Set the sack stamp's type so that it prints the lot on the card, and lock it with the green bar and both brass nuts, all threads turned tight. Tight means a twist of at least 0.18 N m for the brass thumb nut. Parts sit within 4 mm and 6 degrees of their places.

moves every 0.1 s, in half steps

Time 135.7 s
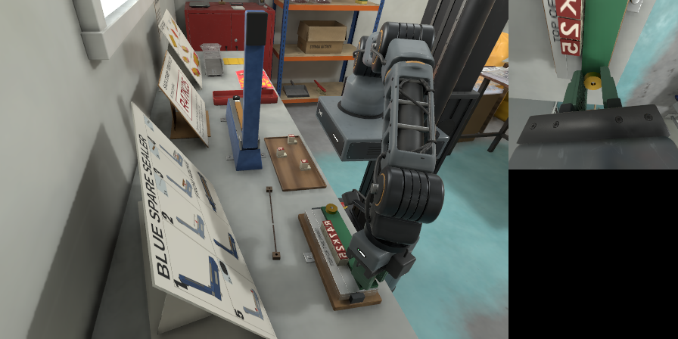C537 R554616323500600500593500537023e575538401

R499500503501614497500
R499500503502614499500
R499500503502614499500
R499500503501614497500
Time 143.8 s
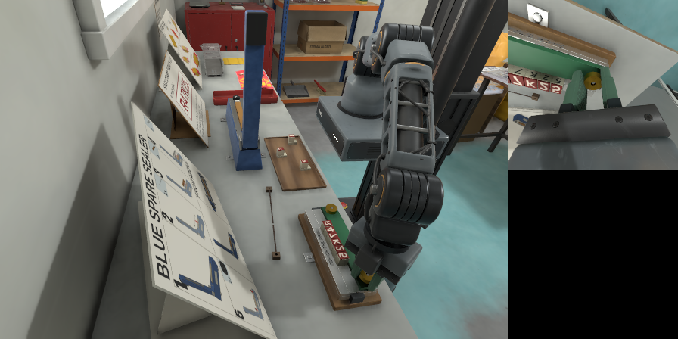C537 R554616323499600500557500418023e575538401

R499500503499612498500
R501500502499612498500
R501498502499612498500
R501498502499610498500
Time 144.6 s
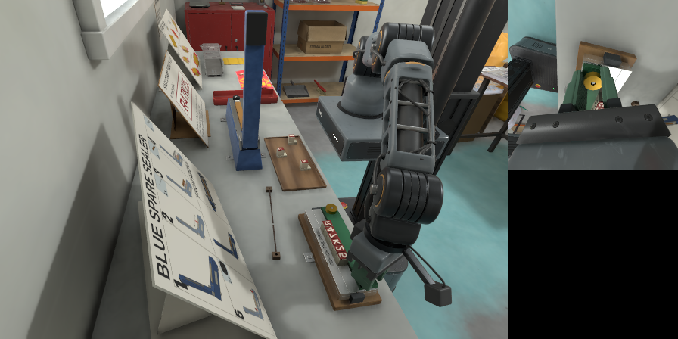C537 R554616324500600500412500453023e575538401

R501498502499562498500
hold
hold
R500498500500500500511
hold
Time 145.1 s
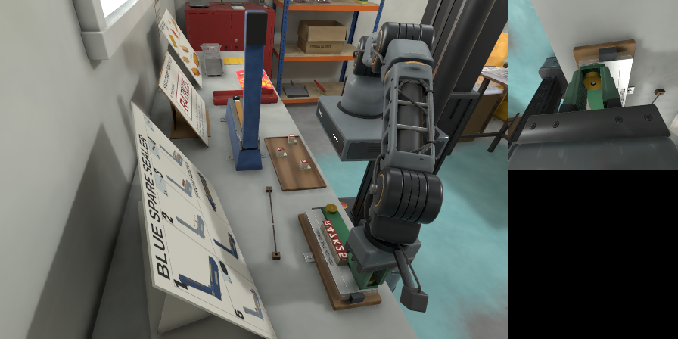C537 R554616324500600500402500479023e575538401

hold
hold
hold
hold
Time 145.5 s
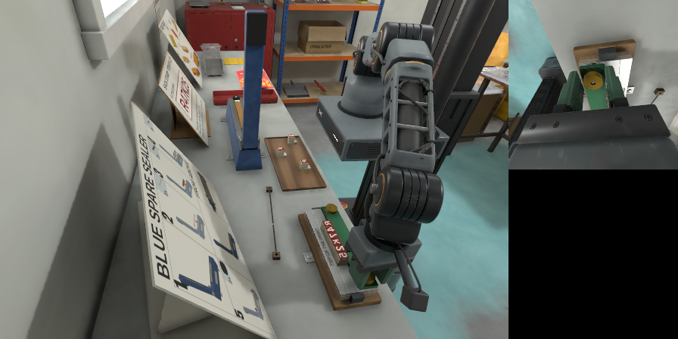C537 R554616324500600500402500478034e575538401

hold
R501502502500470500500
R501502502500426500500
R500500500500398500500
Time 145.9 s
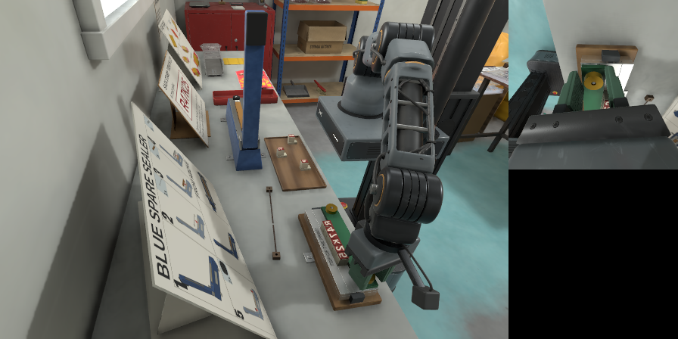C537 R554616324500600500411500454034e575538401

R498498501500388500500
R498500501501388502500
R500500500501388502500
R502500499500388500500
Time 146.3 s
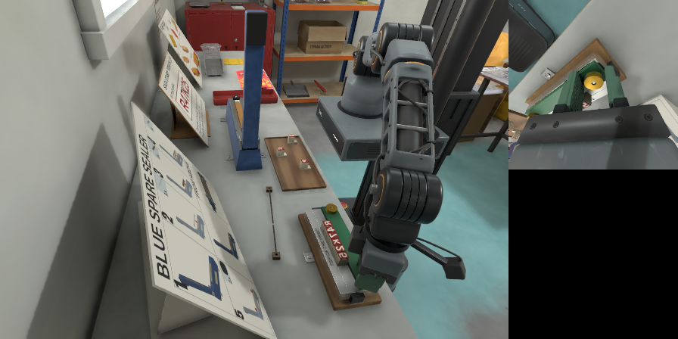C537 R554616324500600500476500403034e575538401

R500498500500390500500
R498498501500388500500
R500500500500388500500
R500500500500386500500
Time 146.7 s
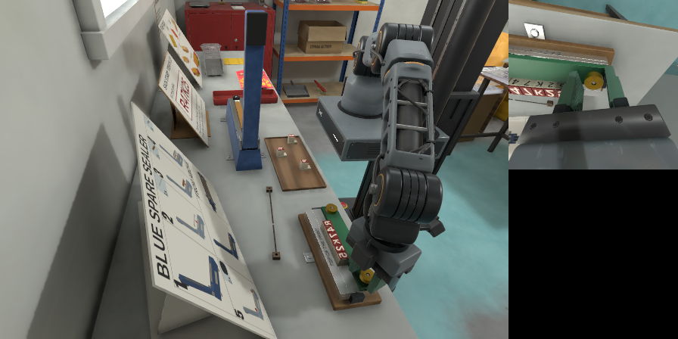C537 R554616324500600500556500417034e574538401

R501500502498388501500
R501500502498388501500
R500500500501388502500
R500500500501388502500
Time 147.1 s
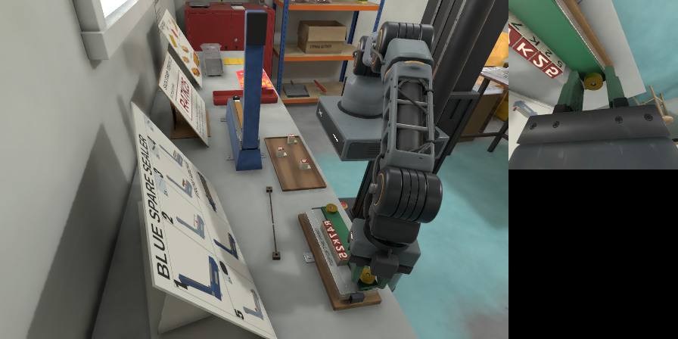C537 R554616324500600500597500477034e575538401

R500500500500390500500
R500498500500388500500
R498500501500388500500
R500500500498388501500
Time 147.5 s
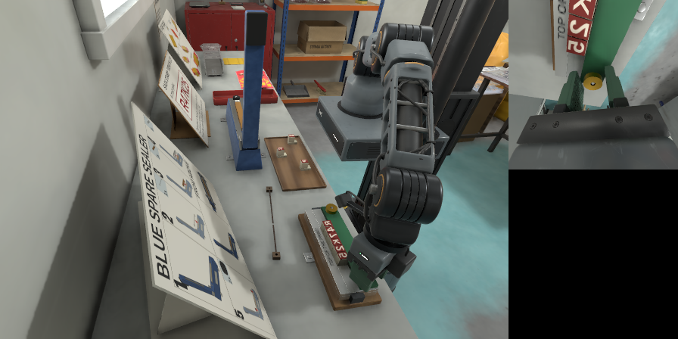C537 R554616324500600500575500566034e574538401

R500500500498388501500
R500500500501388502500
R500500500501390502500
R500500500500388500500
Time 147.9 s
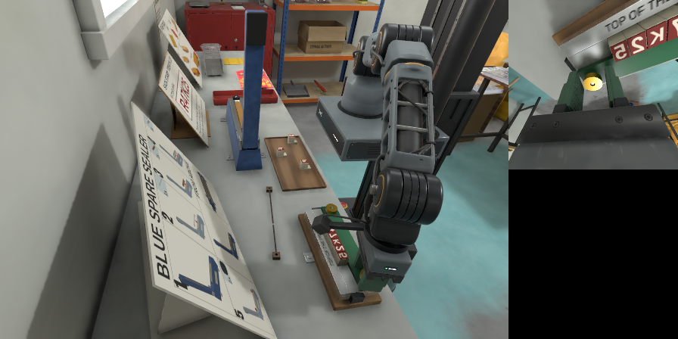C537 R554616324500600501511500599034e575539401

R500498500500388500500
R500500500498388501500
R501500502498388501466
R501498502500416500500
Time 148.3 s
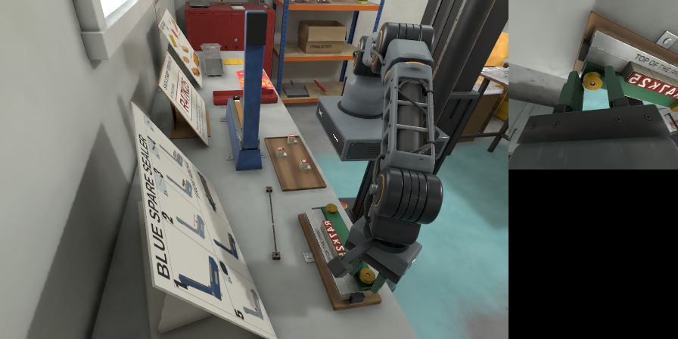C537 R554616324500600500425500567034e575538401

R500500500500464500500
hold
R498500501500500500500
hold
hold
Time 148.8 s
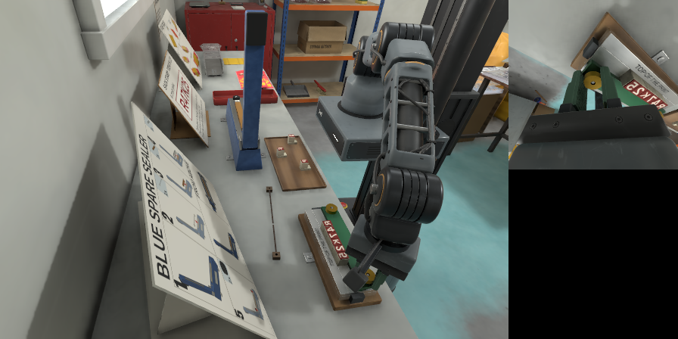C537 R554616324500600500416500554023e575538401

R498500501500530500500
R498500501500576500500
R498500501500604500500
R498500501500610500500
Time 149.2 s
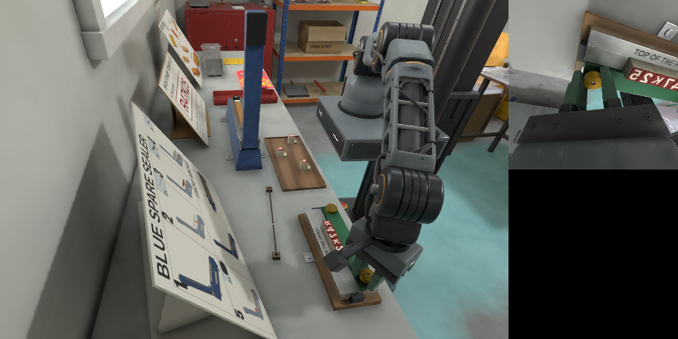C537 R554616324500600500449500586023e575538401

R498500501499612498500
R498500501499612498500
R498500501501612497500
R498500501501614497500
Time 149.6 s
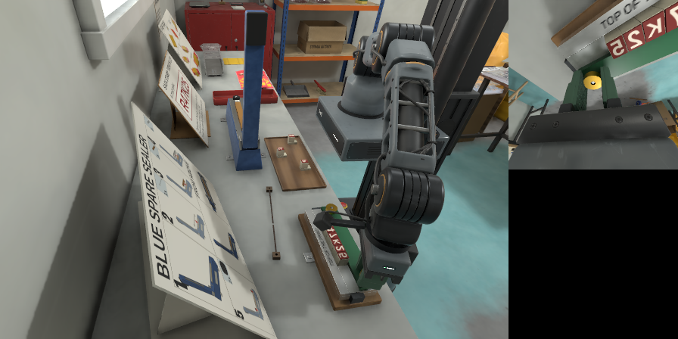C537 R554616323500600500530500595023e575538401

R499500503500614500500
R498500504500614500500
R498500504502614499500
R498500504502612499500
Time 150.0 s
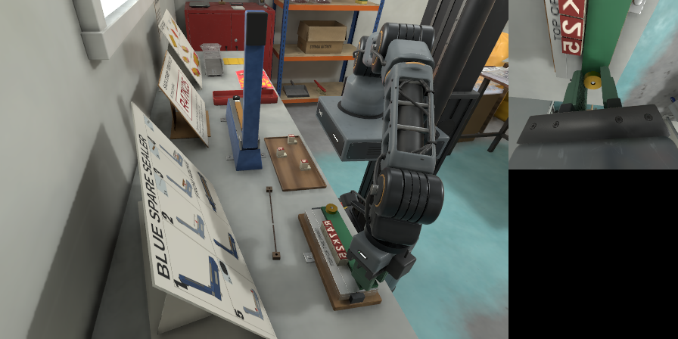C537 R554616323500600500591500541023e575538401

R498500504502614499500
R501500504501614497500
R501500504501614497500
R501500504501612497500
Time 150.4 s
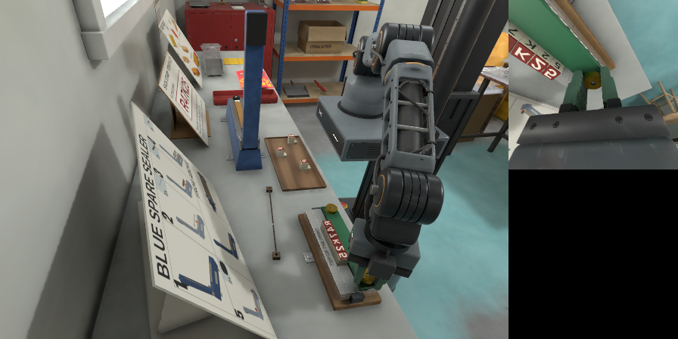C537 R554616323499600500591500458023e575538401

R501500504501612497500
R501500504501614497500
R501500504501614497500
R501500504501614497500
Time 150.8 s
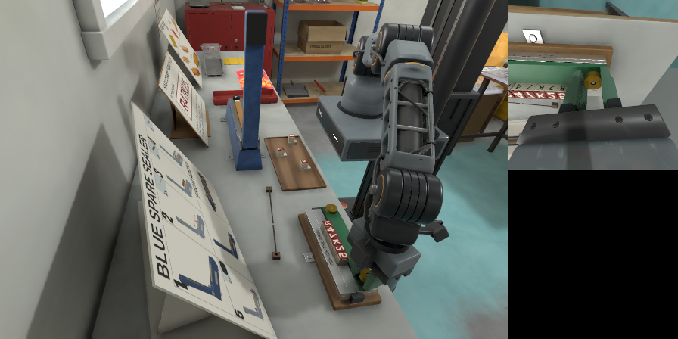C537 R554616324500600500529500404023e575538401

R502500503499612498500
R501500502500612500500
R501500502501614497500
R501500502499614498500
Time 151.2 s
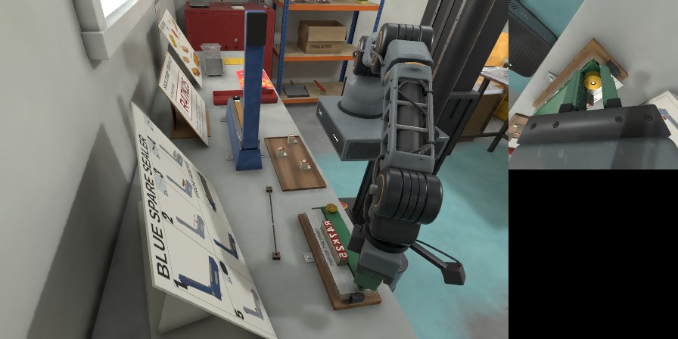C537 R554616324500600500447500415023e574538401

R501500502500612500500
R501500502500612500500
R500500500500584500500
R500500500500538500500
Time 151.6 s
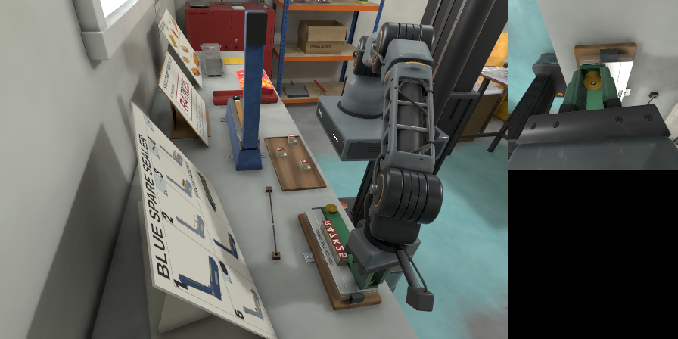C537 R554616324499600500403499475023e575538401

hold
hold
R500500500500500500511
hold
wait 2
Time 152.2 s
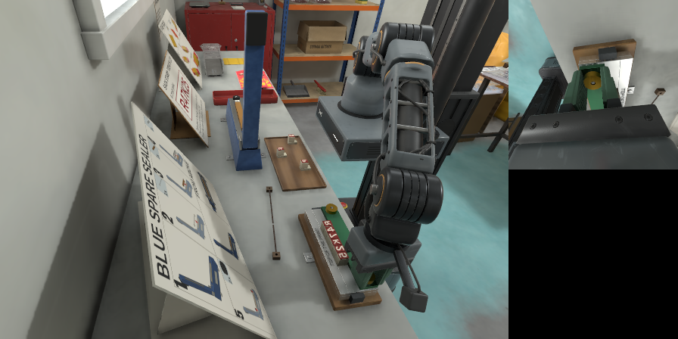C537 R554616324499600500402499479025e575538401

hold
hold
R500500500500488500500
R500500500500448500500
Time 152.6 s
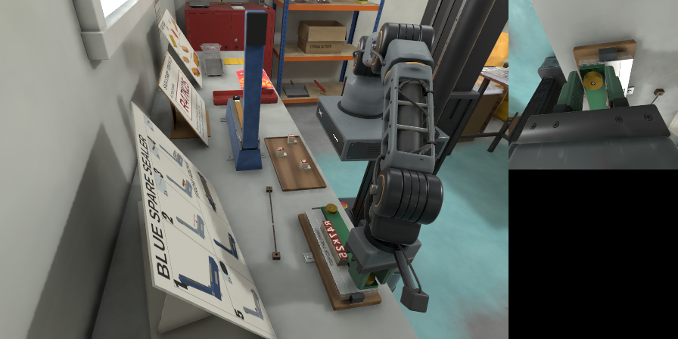C537 R554617324499600500403499475034e575538401

R500500500500408500500
R500498500500390500500
R500498500500388500500
R500500500500388500500
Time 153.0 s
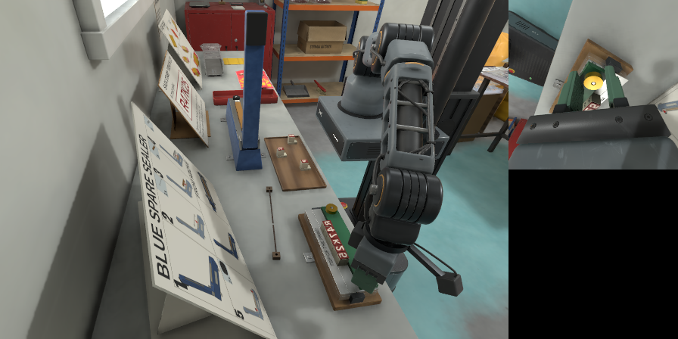C537 R554616324500600500446500416034e575538401

R498500501500386500500
R499500503500388500500
R501500502500388500500
R500500500499388503500
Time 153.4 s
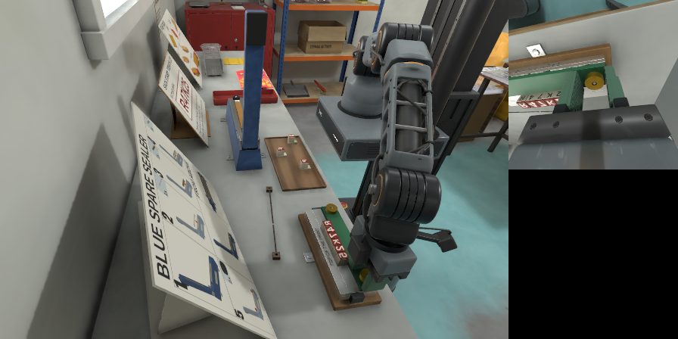C537 R554617324500600500528500404034e574538401

R500500500499388503500
R500498500500388500500
R500500500500388500500
R500500500500388500500
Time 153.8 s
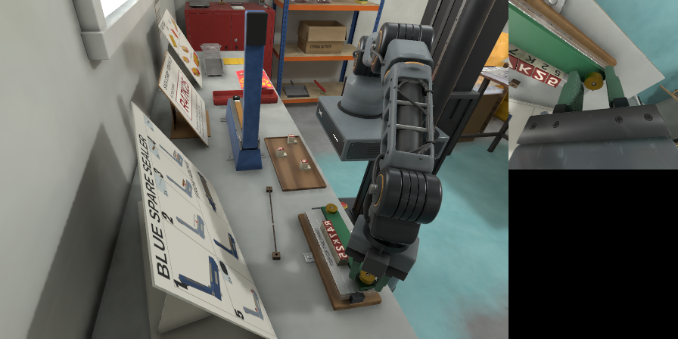C537 R554617324500600500591500458034e574538401

R500500500501390502500
R500500500501388502500
R500500500500388500500
R500500500500388500500
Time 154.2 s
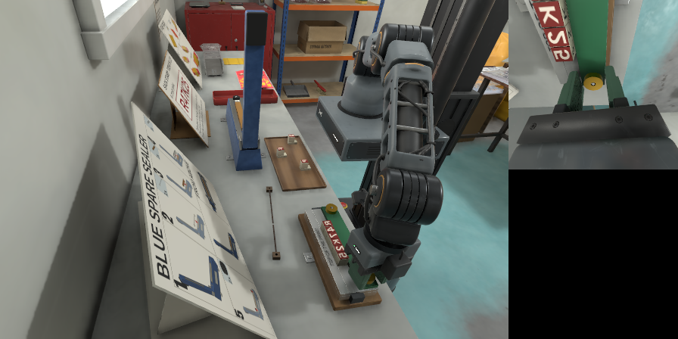C537 R554617324500600500592500539034e575539401

R500500500498388501500
R501500502498386501500
R501498502500388500500
R500498500501388502500
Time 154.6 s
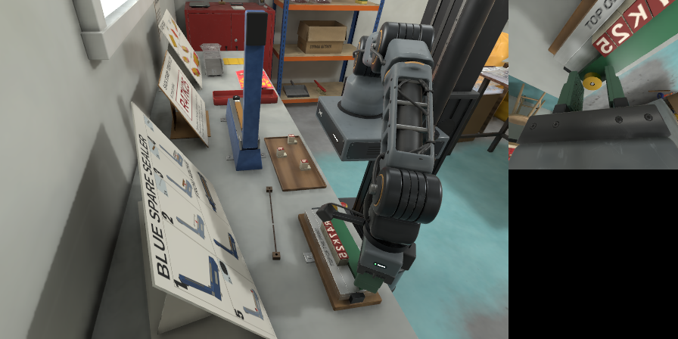C537 R554616324500600500532500595034e575538401

R500500500501388502500
R500500500500388500500
R498500501500390500500
R498500501498390501500
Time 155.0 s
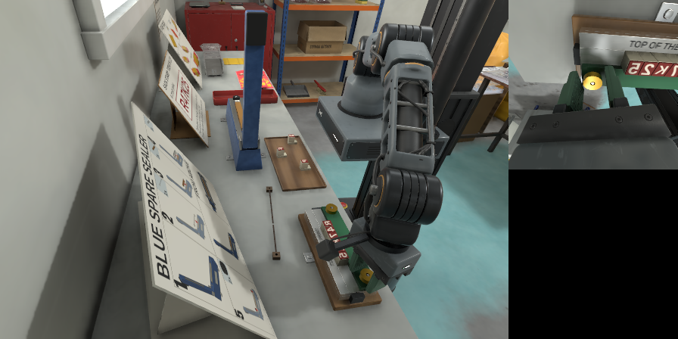C537 R554617324500600500450500587034e575539401

R500500500498398501466
R500500500500438500500
R500500500
R500500500500498500500
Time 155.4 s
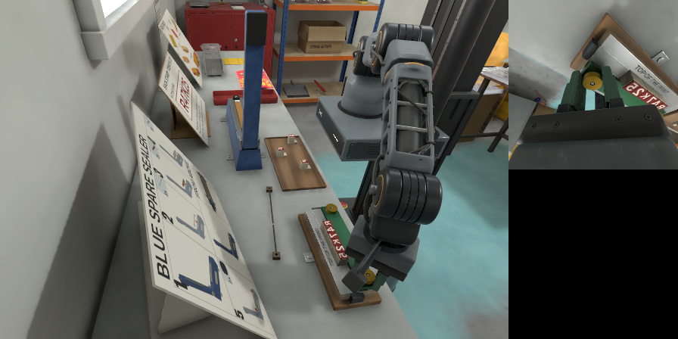C537 R554617324500600500416500554024e575538401

hold
hold
R498498501500512500500
R498498501500552500500
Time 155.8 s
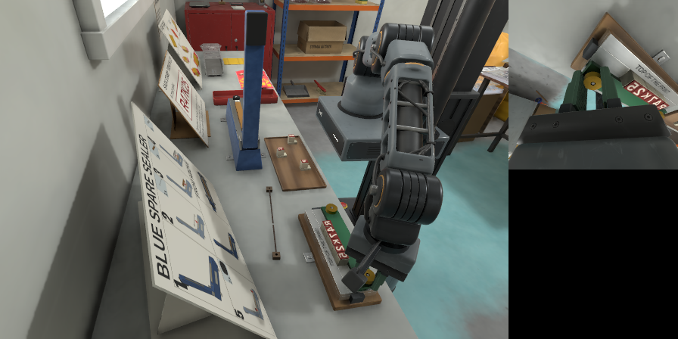C537 R554617324500600500416500554023e575538401

R498498501500592500500
R498498501500610500500
R498498501500612500500
R498498501499612498500
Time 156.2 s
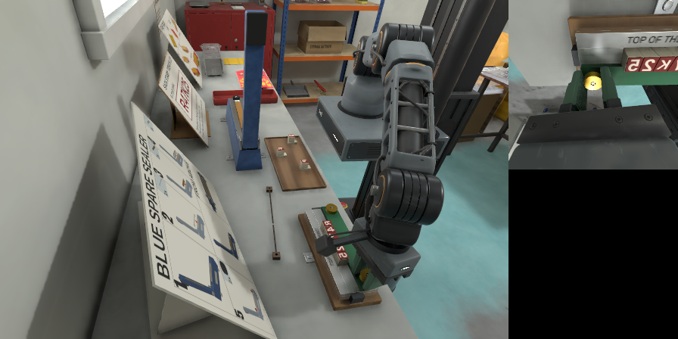C537 R554617324500600500478500598023e575538401

R498498501499614498500
R498498501499614498500
R499498503500612500500
R499498503500612500500
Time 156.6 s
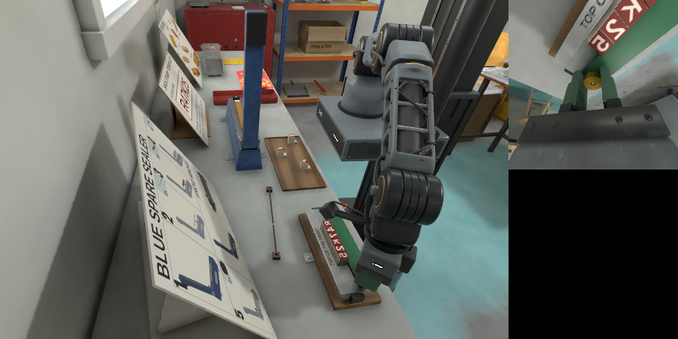C537 R554617323500600500559500581023e575538401

R499498503501612497500
R499498503501614497500
R498498504502614499500
R499498503502612499500
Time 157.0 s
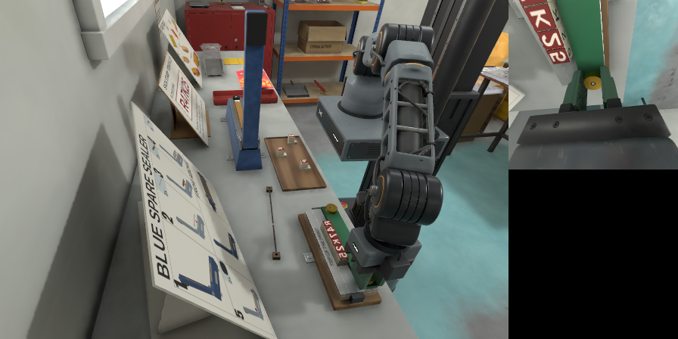C537 R554617323500600500600500510023e575539401

R499498503502612499500
R501498504501612497500
R501498504499614498500
R501498504499614498500
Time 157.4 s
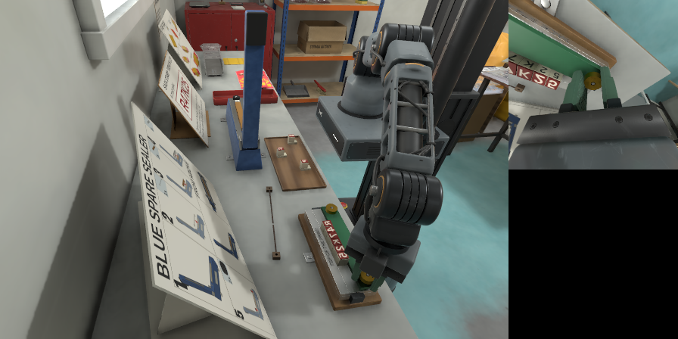C537 R554617323499600500574500432023e575538401

R501498504501614497500
R501498504501614497500
R501498502501614497500
R501498502501612497500
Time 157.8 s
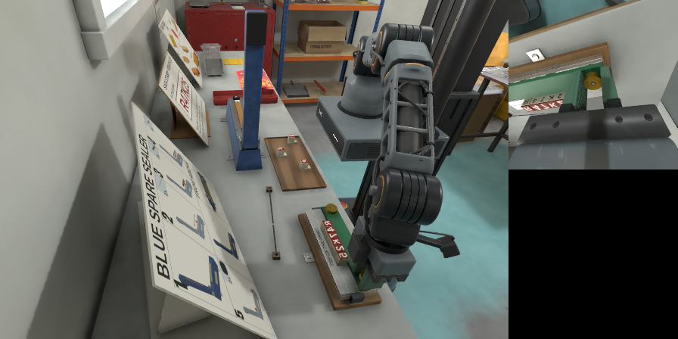C537 R554617324500600500499500400023e575539401

R501498502499614498500
R501498502500612500500
R501498502500612500500
R501498502499612498500
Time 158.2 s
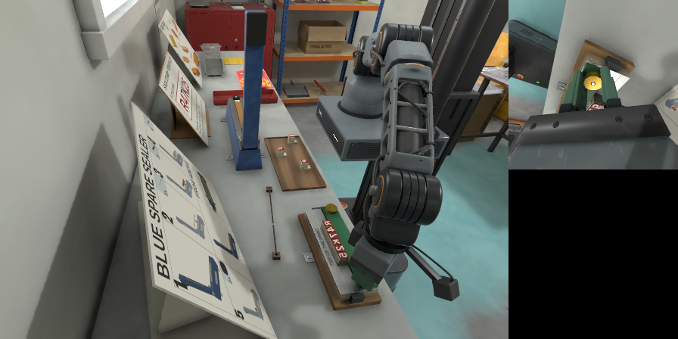C537 R554617324500600500423500436023e575539401

R501498502499600498500
R500498500500560500500
R500498500500522500500
hold
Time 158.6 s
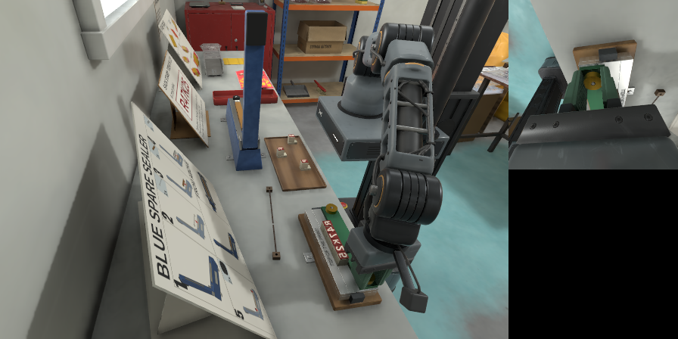C537 R554617324500600500402500478023e575538401

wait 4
R500496500
hold
hold
R500496500500500500511
hold
hold
hold
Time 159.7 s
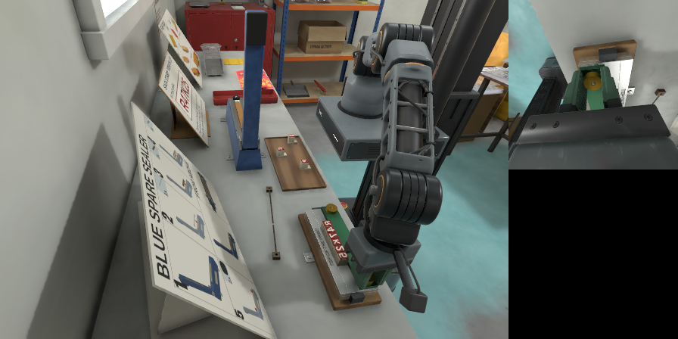C537 R554617324500600500402499479028e575538401

hold
hold
R501502502502488499500
R501502502500448500500
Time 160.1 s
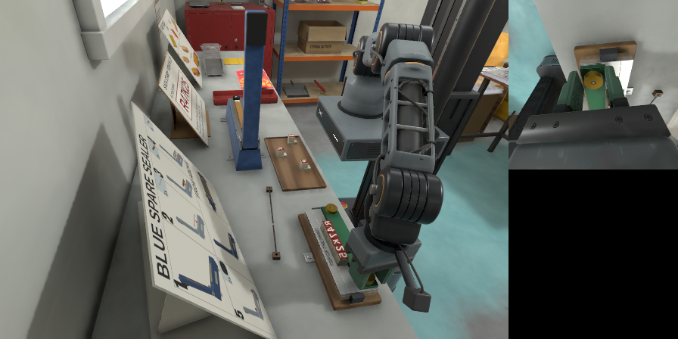C537 R554616324500600500404500470034e575538401

R500500500500408500500
R500498500500388500500
R498500501500386500500
R498500501500388500500
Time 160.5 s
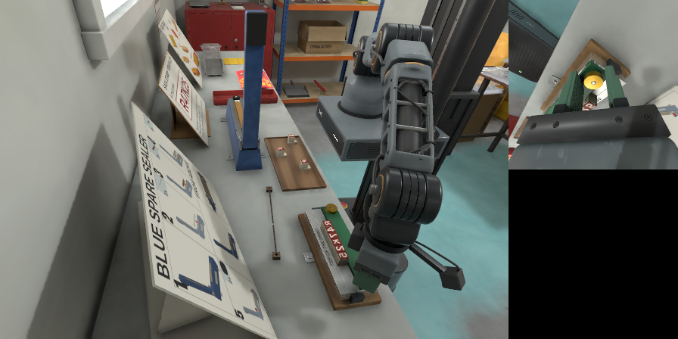C537 R554616324500600500457500410034e574538401

R500500500498388501500
R500500500498388501500
R500500500501388502500
R500500500501386502500
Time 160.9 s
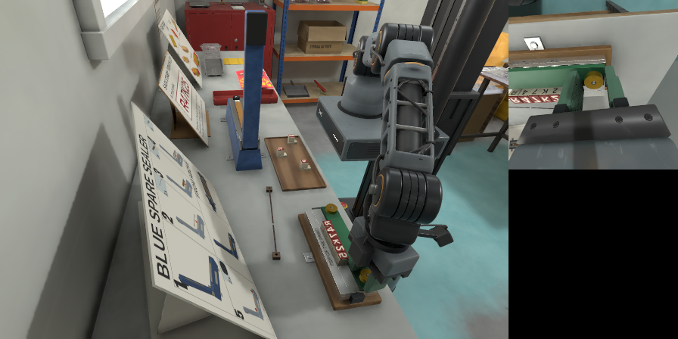C537 R554616324500600500529500404034e574538401

R501500502500384500500
R501498502500386500500
R500500500500388500500
R500500500500386500500
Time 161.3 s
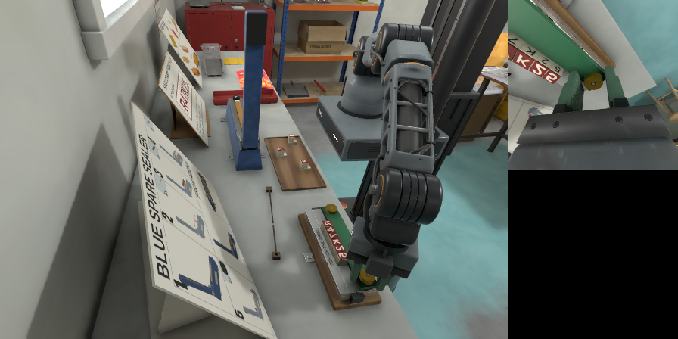C537 R554617324500600500596500470034e575539401

R500500500498388501500
R500498500498388501500
R500500500501388502500
R500500500501386502500
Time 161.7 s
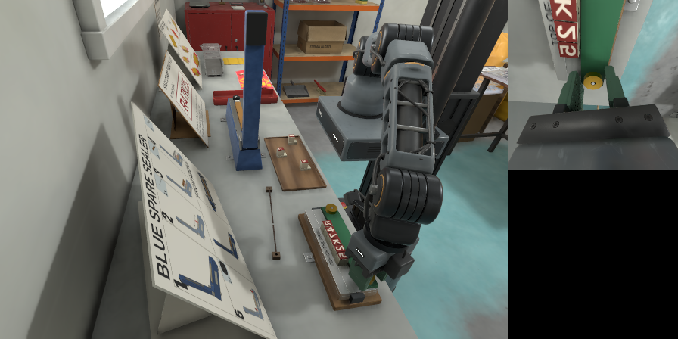C537 R554617324500600500585500553034e575539401

R500500500500386500500
R500498500498388501500
R498500501498388501500
R500500500500386500500
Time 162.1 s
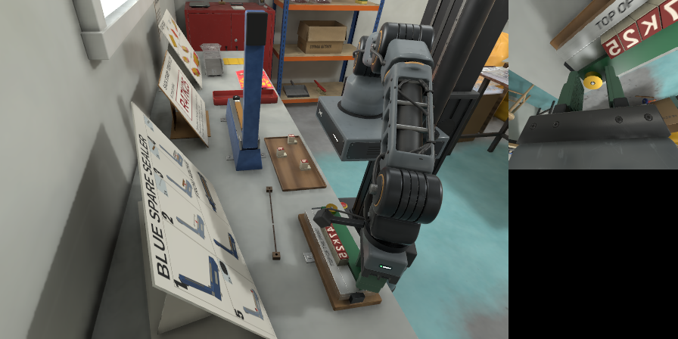C537 R554616324500600500516500599034e575538401

R500500500500398500466
R500500500500438500500
hold
hold
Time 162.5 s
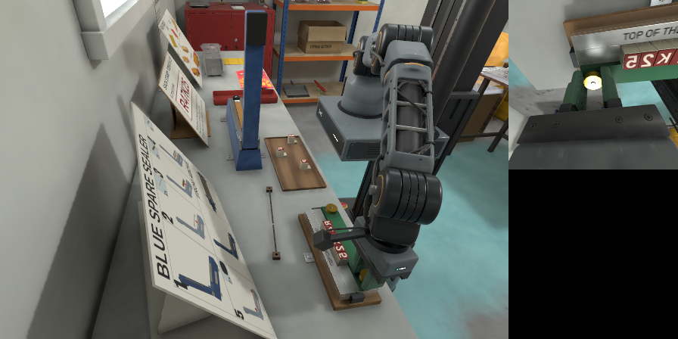C537 R554616324500600500478500598024e574539401

R499500503500500500500
hold
R501500502500512500500
R501500502500552500500
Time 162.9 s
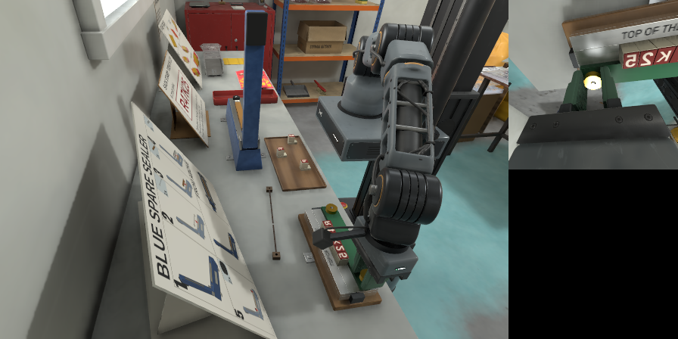C537 R554616324500600500487500599023e574539401

R501500502500592500500
R499500503500610500500
R499500503500614500500
R499500503502614499500
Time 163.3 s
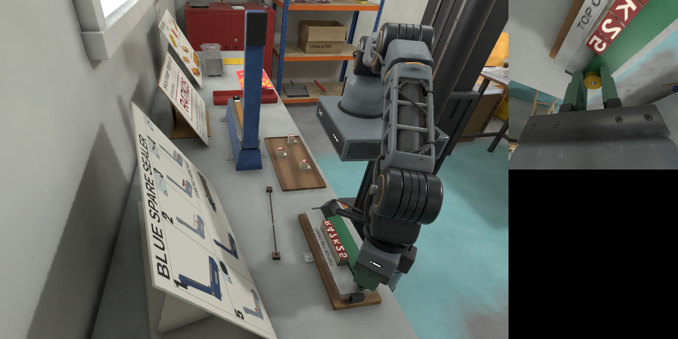C537 R554616324500600500554500584023e575538401

R501500502502612499500
R501500502502614499500
R501500502499614498500
R499500503499610498500
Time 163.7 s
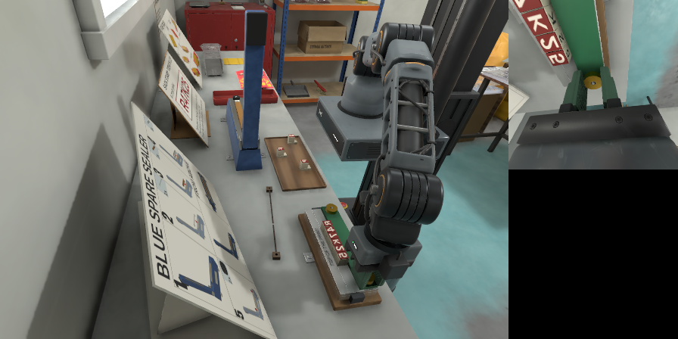C537 R554617324499600500599501515023e575538401

R499500503501612497500
R499500503501612497500
R499500503501612497500
R501500502501614497500
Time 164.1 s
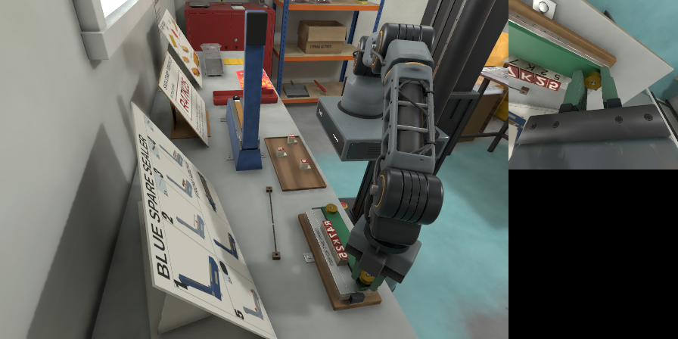C537 R554617324500600500569500428023e575538401

R501500502501614497500
R501500502499612498500
R499500503499604498500
R499500503499578498500
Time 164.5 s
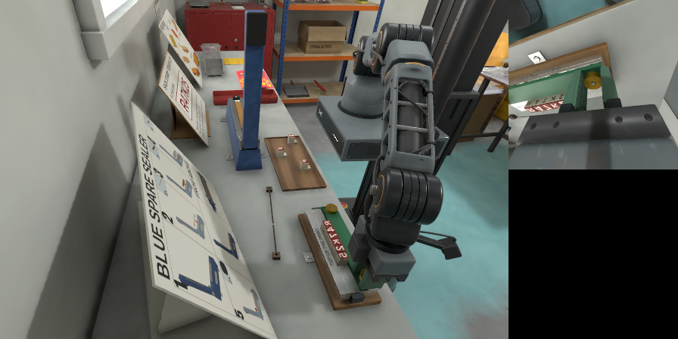C537 R554617324500600500498500400023e575538401

R499500503500550500500
R499500503500524500500
hold
hold
R500500500500500500500
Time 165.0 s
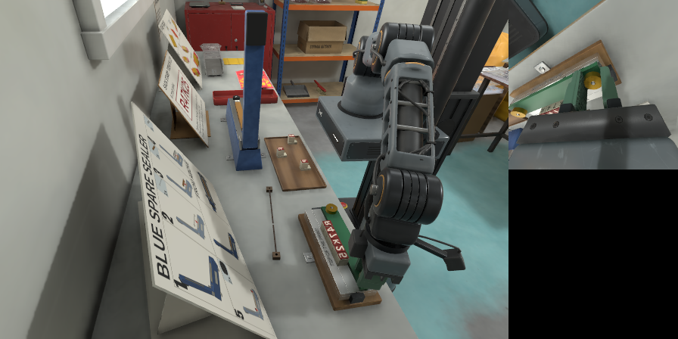C537 R554617324500600500483500401023e575538401

hold
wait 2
R500500500500500500515
hold
hold
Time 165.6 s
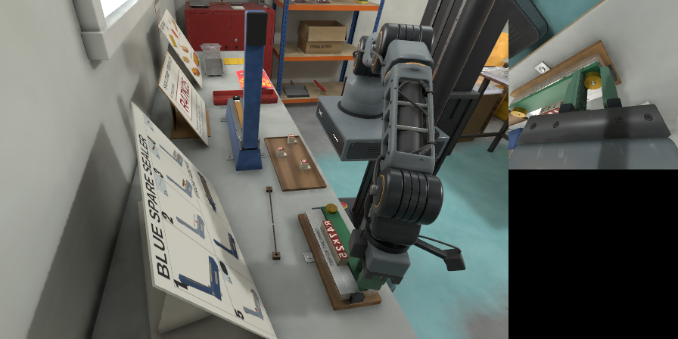C537 R554617324500600500483500401024e575538401

hold
hold
hold
R500498500
R499486503
